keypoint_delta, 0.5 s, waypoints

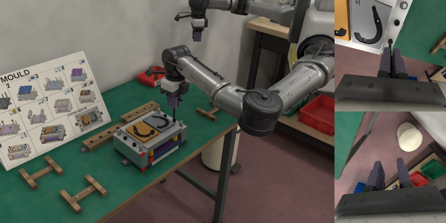R 151 567 1498, 0 100 -1, -4 1 100, 28. L 26 591 928, -3 100 2, 61 1 79, 6. Base. Camera 754, 0 56 83, 100 -1 0

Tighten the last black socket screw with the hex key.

R500500500 L500500501476500489527501495 B500500500
